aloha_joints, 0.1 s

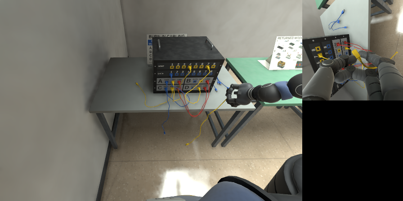R joints 74 106 -89 135 -36 -31 -55, 567 -608 1031, 70 -11 -71, -65 30 -69, 0, tips 0 0 168, 15 25 176, -15 -24 120. Torso joints 755. Base. Head -14 46. Camera 129 -29 1572, 67 -16 -72, -24 -97 -1
[1.297, 1.846, -1.557, 2.360, -0.629, -0.549, -0.968, 0.00, 0.000, 0.000, 0.168, 0.015, 0.025, 0.176, -0.015, -0.024, 0.120, 0.755, 0.000, 0.000, 0.000, -0.239, 0.806]

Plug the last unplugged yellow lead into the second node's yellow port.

[1.309, 1.771, -1.508, 2.319, -0.762, -0.549, -1.096, 0.00, 0.000, 0.015, 0.157, 0.015, 0.001, 0.167, -0.015, -0.025, 0.119, 0.756, 0.000, 0.000, 0.000, -0.238, 0.806]
